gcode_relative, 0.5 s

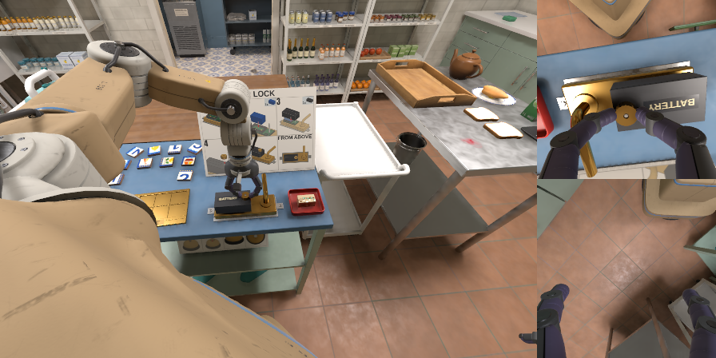R 457 -364 946, 0 0 -100, 0 100 0, 126, tips 0 -74 146, 0 74 147. L 334 388 940, 0 0 -100, -66 75 0, 19, tips 0 18 146, 0 -18 146. Base. Head 42 48. Camera 73 53 1476, 50 45 -74, 67 -74 0

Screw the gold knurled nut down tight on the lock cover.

T2 G91 G1 X-0.8 Y0.1 Z-0.3 A-0.2 B0.0 C-56.3 S4.0
T2 M100 (thumb) 0.0 -8.0 -4.8
T2 M100 (index) 0.0 11.1 -8.0
